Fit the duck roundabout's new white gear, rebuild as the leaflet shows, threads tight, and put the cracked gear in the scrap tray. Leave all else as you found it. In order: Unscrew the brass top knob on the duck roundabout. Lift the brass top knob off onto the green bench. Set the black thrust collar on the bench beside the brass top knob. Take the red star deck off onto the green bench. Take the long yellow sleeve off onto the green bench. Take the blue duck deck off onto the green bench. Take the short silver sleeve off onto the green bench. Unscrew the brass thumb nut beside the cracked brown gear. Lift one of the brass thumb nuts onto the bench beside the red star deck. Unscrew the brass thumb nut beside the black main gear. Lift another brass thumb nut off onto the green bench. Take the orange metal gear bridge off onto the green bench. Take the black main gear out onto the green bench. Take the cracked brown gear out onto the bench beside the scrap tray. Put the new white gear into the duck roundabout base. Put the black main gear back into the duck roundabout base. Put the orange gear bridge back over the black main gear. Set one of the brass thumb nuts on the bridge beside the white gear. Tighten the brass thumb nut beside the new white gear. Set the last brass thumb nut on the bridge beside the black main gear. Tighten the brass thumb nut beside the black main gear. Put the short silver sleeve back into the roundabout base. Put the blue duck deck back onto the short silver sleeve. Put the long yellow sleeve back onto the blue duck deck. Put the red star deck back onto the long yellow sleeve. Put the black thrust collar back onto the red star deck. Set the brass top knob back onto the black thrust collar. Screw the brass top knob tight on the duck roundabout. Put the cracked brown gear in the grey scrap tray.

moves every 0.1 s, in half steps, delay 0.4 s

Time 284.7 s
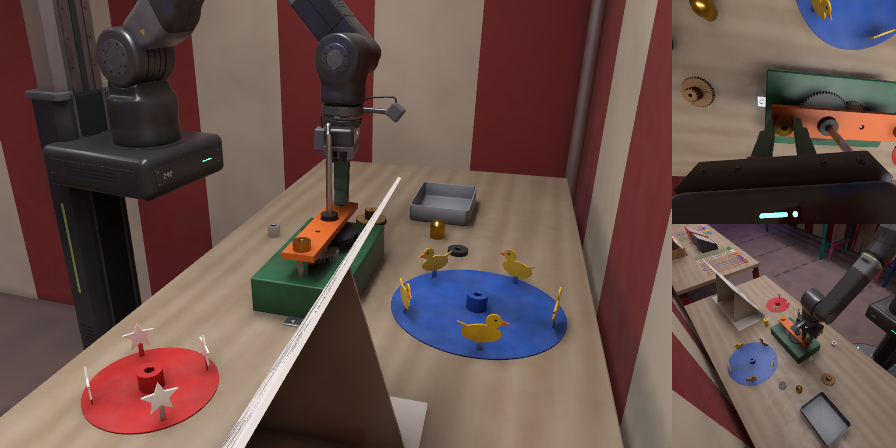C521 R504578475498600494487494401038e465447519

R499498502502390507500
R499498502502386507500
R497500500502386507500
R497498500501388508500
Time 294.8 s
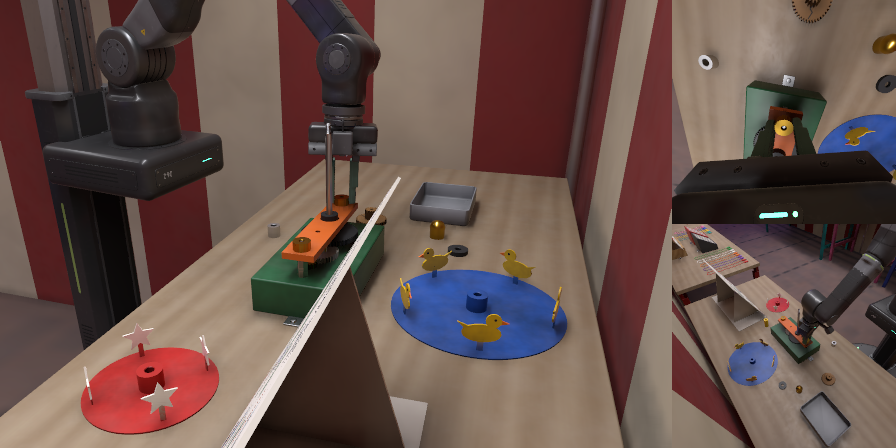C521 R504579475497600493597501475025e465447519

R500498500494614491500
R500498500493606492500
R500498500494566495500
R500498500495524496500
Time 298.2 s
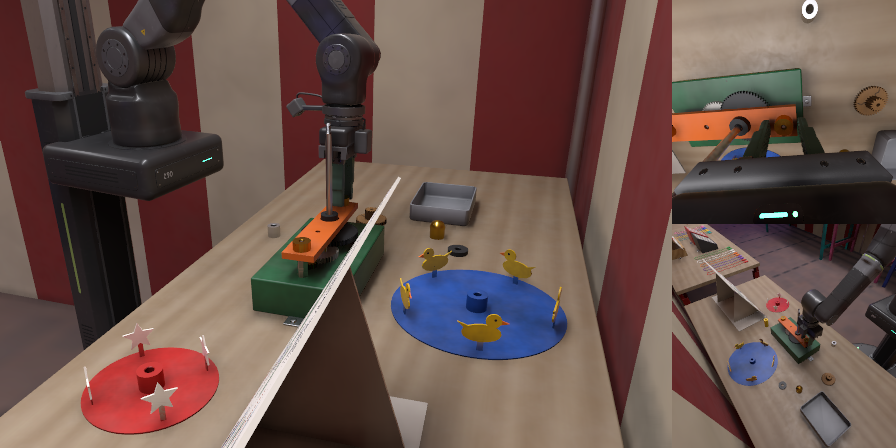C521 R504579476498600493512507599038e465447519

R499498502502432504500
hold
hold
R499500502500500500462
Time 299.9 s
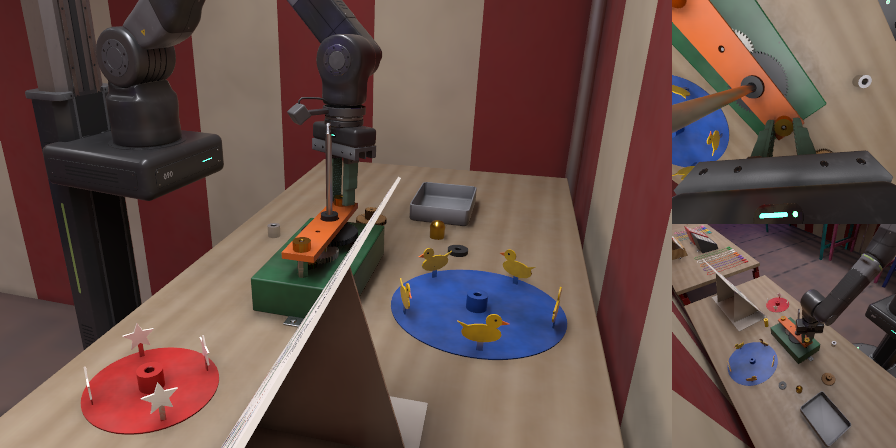C521 R504579476497600495454503589025e465447518

R499498502493614492500
R499498502495612494500
R499498502496612495500
R499498502498614493500
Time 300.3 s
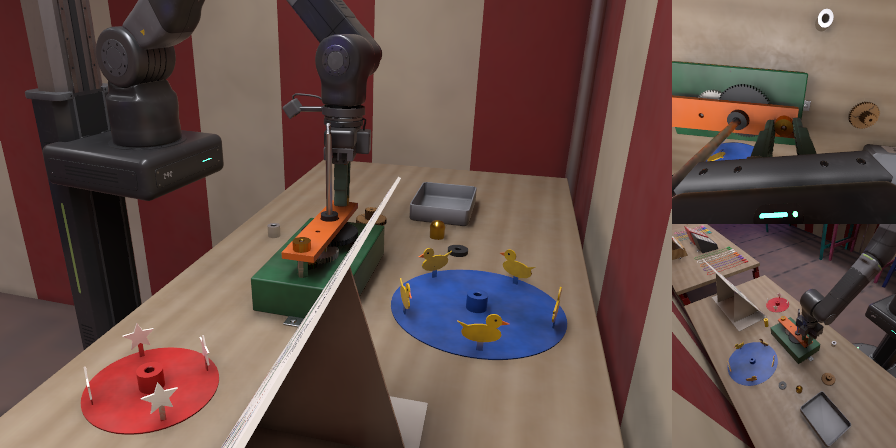C521 R504579476498600495535505594025e465447518

R499498502496614492500
R499498502496614492500
R499498502497614490500
R499498502497614490500
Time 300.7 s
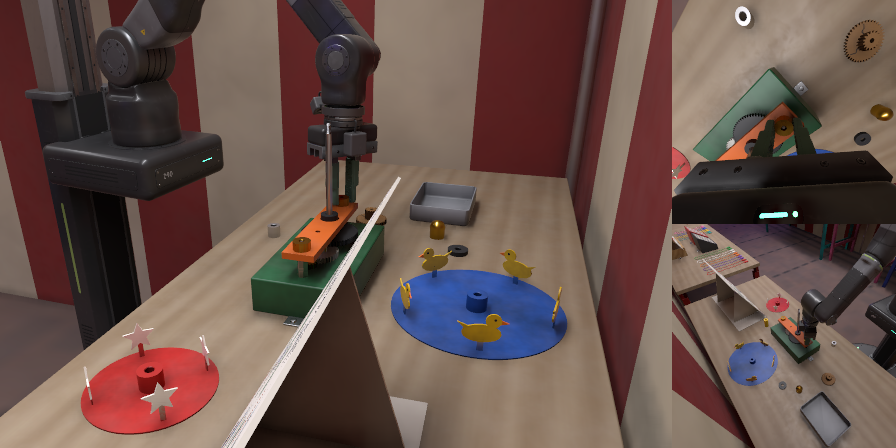C521 R504579475497600494593505537025e465447519

R499498502497614490500
R500500500497614490500
R500500500496614489500
R500500500494612491500
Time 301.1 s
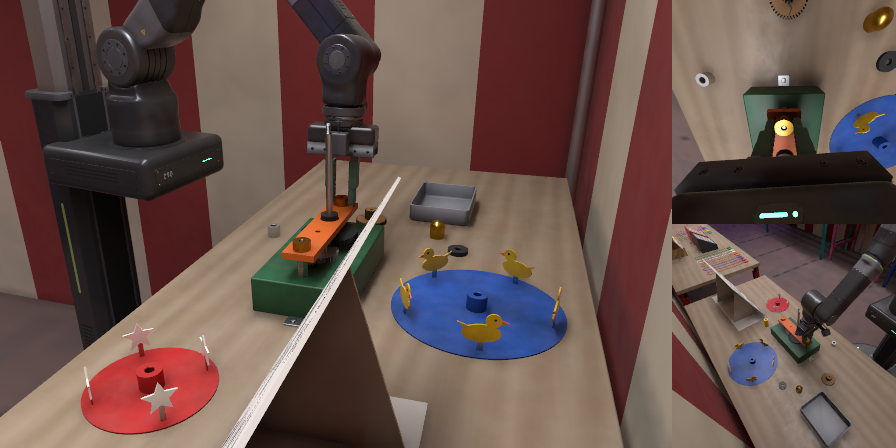C521 R504579475497600493590500456025e465447519

R500500500493606492500
R500498500494568495500
hold
hold
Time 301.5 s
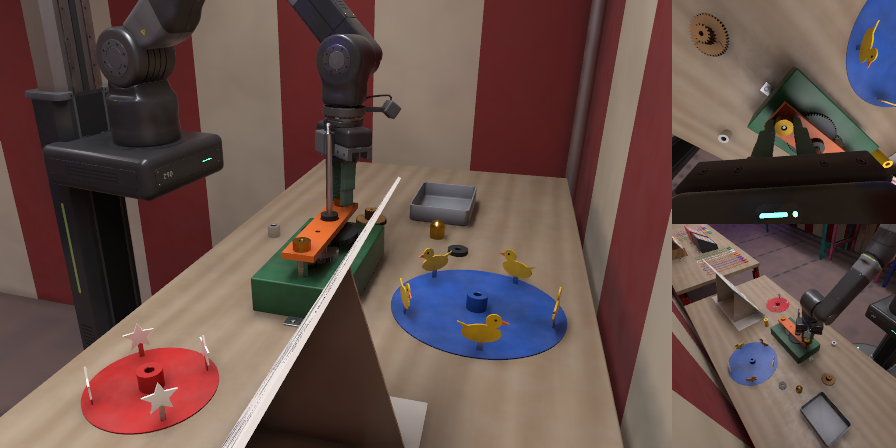C521 R504579476497600495527496404025e465447518

hold
R500498500496500499513
hold
hold
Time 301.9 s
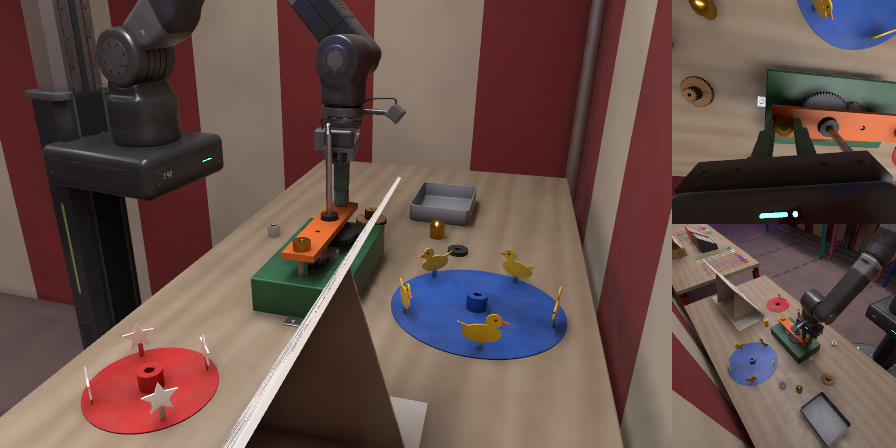C521 R504579476498600495487495401025e465447518

hold
hold
hold
R499500502500474503500
R499500502501430506500
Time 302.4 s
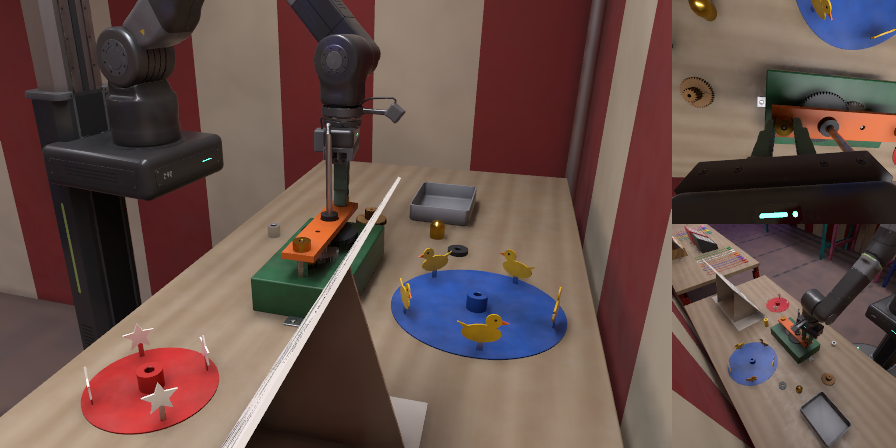C521 R504579475498600494487494401038e465447519

R497498500502398507500
R497498500502388507500
R497498500502388507500
R499500502502388507500
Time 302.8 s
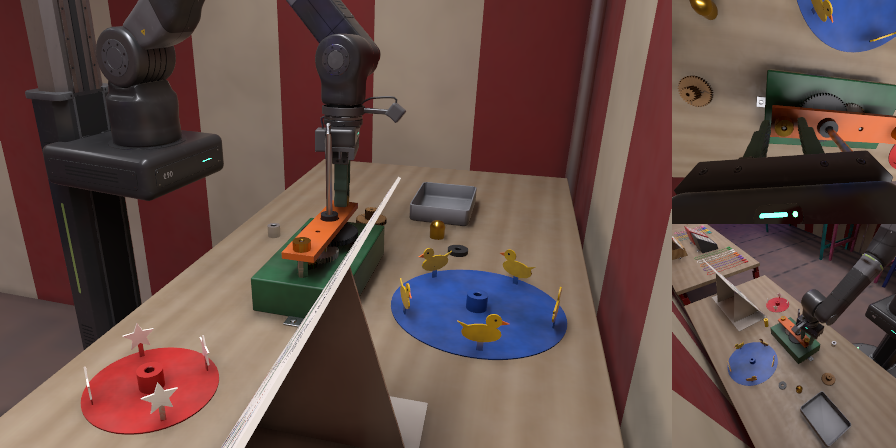C521 R504579476498600494501494400038e465447519

R499498502502386507500
R499498502501386508500
R499498502501386508500
R499500502502386507500
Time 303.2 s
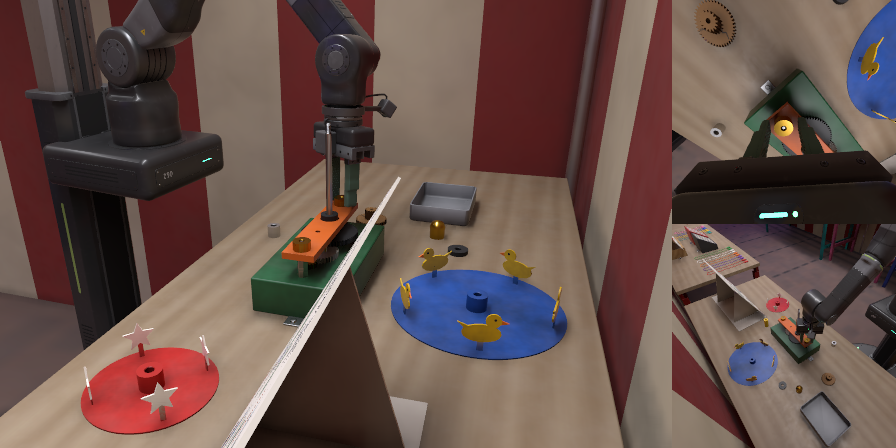C521 R504579476498600493573497432038e465447519

R498500499502388507500
R498498499501388508500
R499498502501386508500
R499498502504386508500
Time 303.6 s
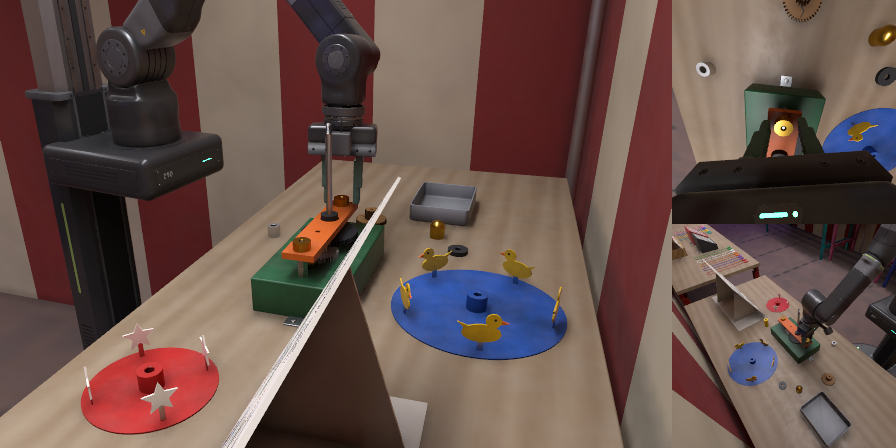C521 R504579476498600493600503509038e465447519

R499498502504386508500
R497498500501388508500
R499498502501388508500
R499498502502386507500
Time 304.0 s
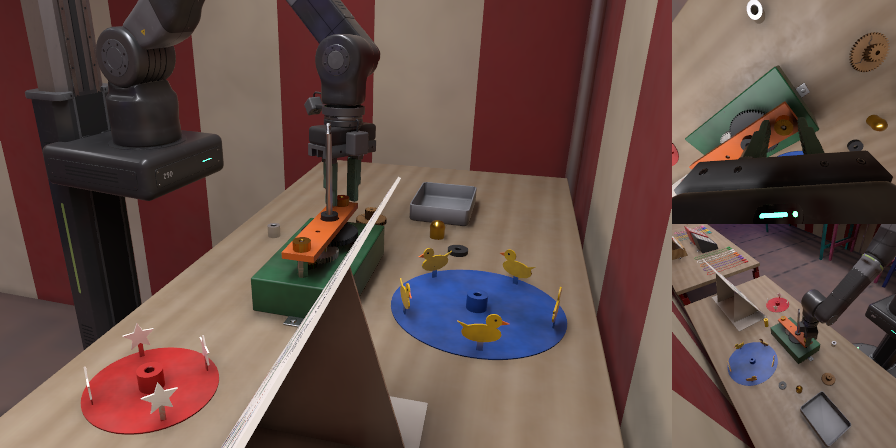C521 R504579476498600493560507580038e465447519

R499500502502386507500
R497500500502386507500
R499498502501412506500
R500498500500456503500
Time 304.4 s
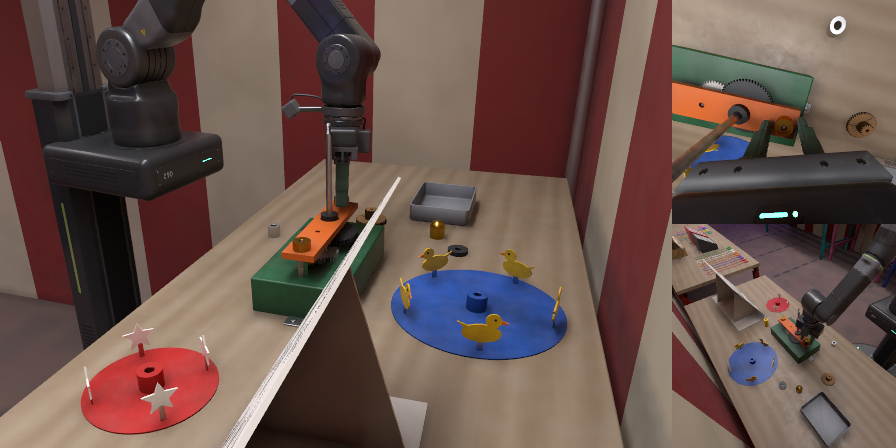C521 R504579476498600493481506598038e465447519

hold
hold
R497498500500502500462
hold
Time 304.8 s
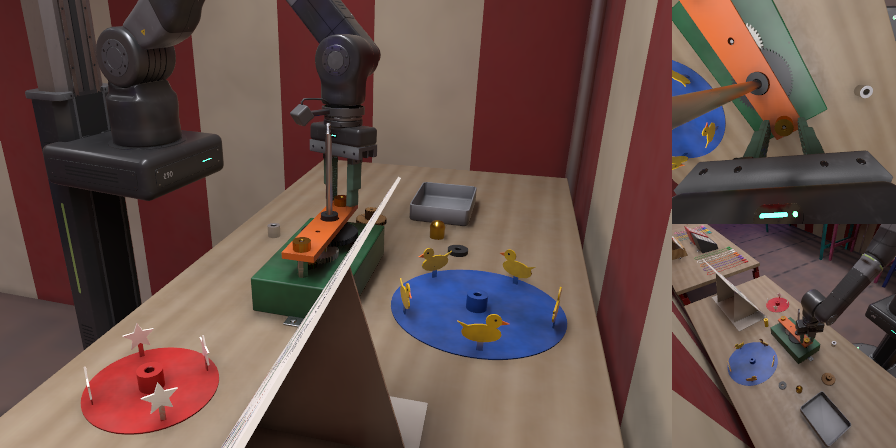C521 R504579476498600493422503563038e465447519

hold
hold
hold
hold
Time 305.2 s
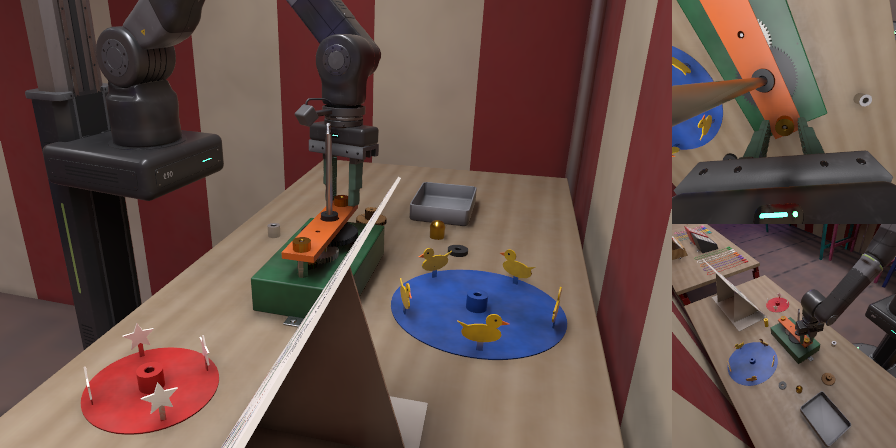C521 R504579475498600493421502561038e465447519

R500500500500524497500
R500500500498568493500
R500500500496602492500
R500500500496612492500
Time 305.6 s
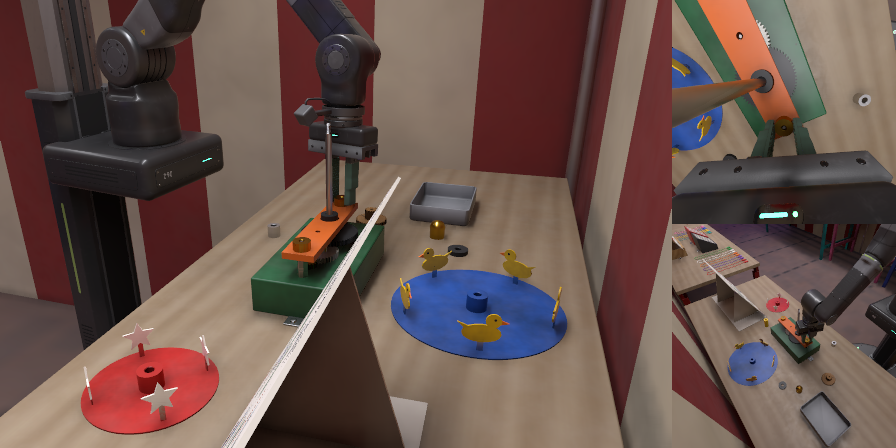C521 R504579476498600494421502562025e465447519

R500498500494612491500
R500498500493614490500
R500498500493614490500
R500498500493614492500
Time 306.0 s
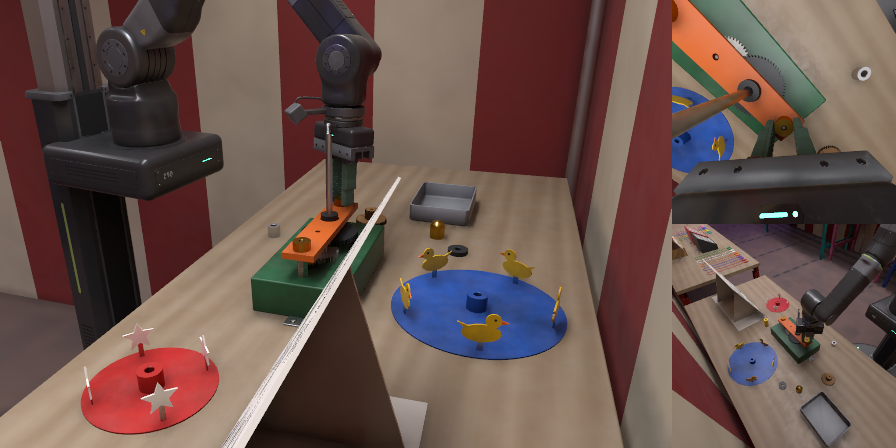C521 R504579476497600494464504593025e465447518

R500498500495612494500
R500498500495612494500
R500498500496614492500
R500498500496614492500
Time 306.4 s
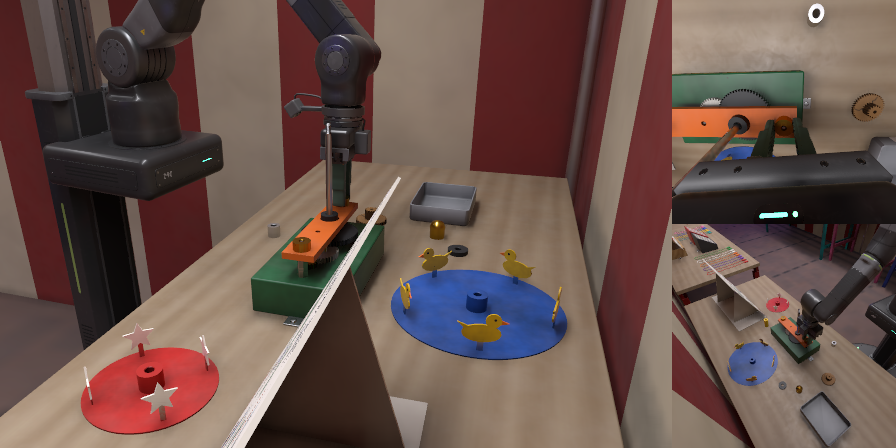C521 R504579476498600494545506589025e465447519

R500498500496614492500
R500500500496612492500
R500500500497612490500
R500500500497614490500
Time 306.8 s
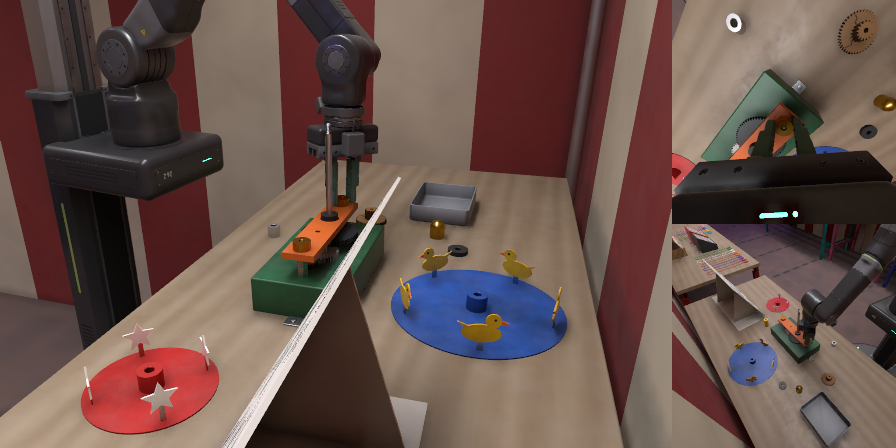C521 R504579476498600494596504527025e465447519

R500498500497614490500
R500498500496614489500
R500498500496614489500
R500498500494614491500
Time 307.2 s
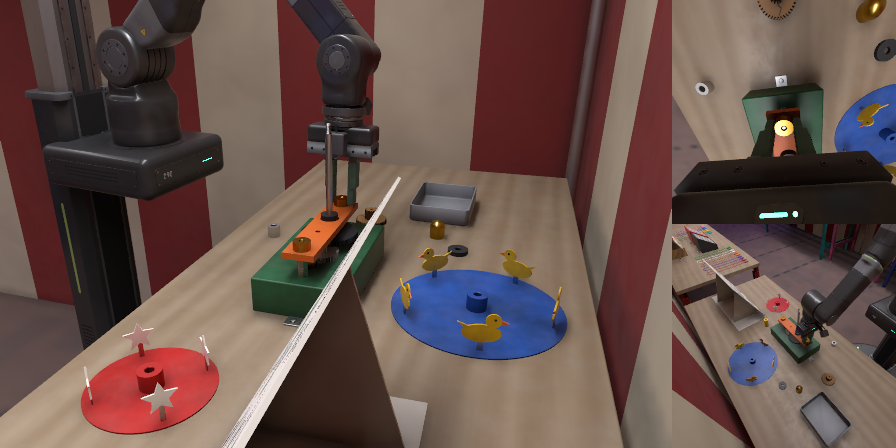C521 R504579476497600494585499447025e465447519

R500498500493588492500
R500498500495544496500
hold
hold
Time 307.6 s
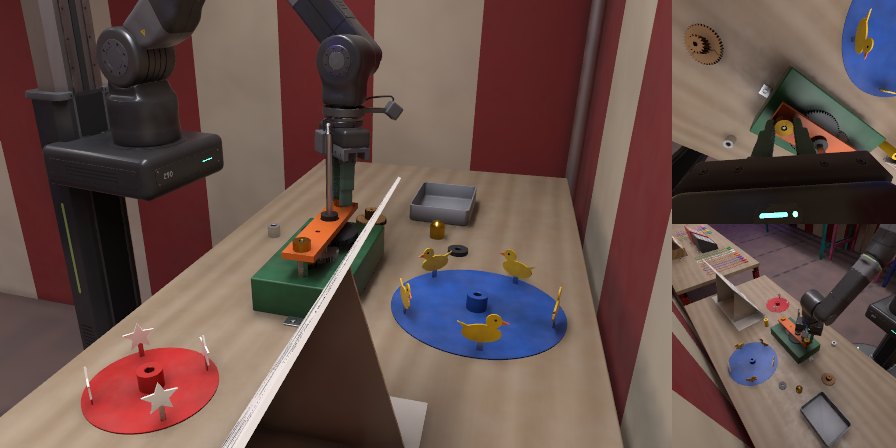C521 R504579476497600495517496402025e465447518

hold
hold
R496498502
hold
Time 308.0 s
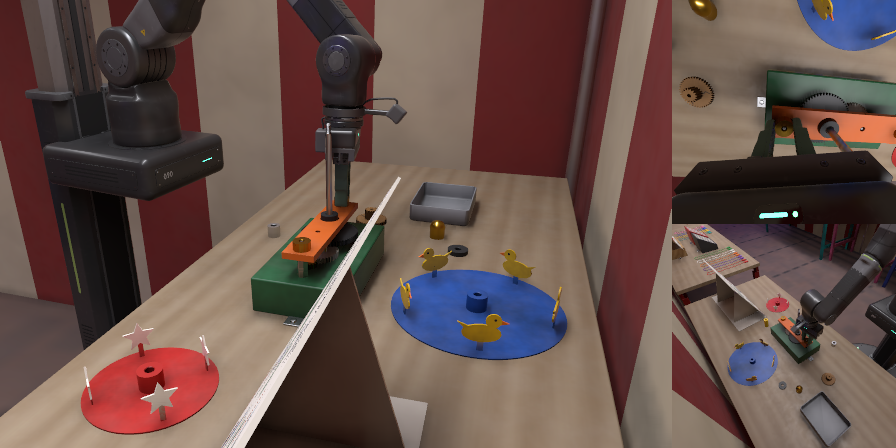C521 R504579476498600495487495401024e465447518

hold
R496498502497500500514
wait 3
R499500502499476502500
R499500502500432503500
R499500502501398506500
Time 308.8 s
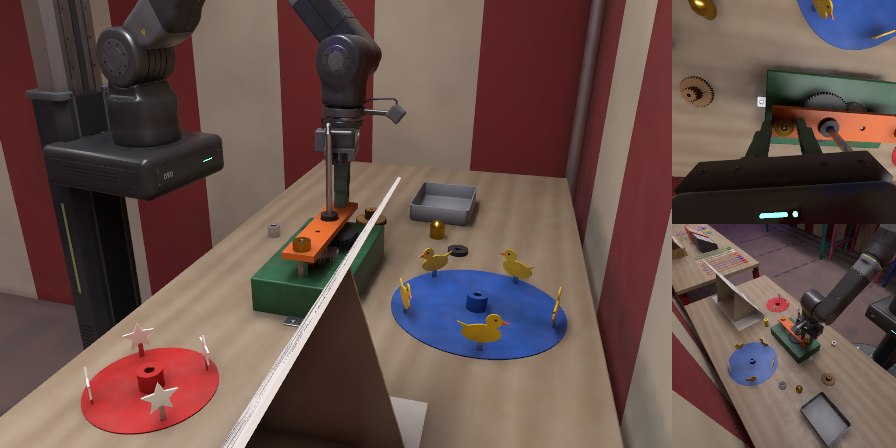C521 R504579476498600494487494401038e465447519

R498498499502388507500
R500498500501386508500
R499498502502386507500
R499498502502386507500
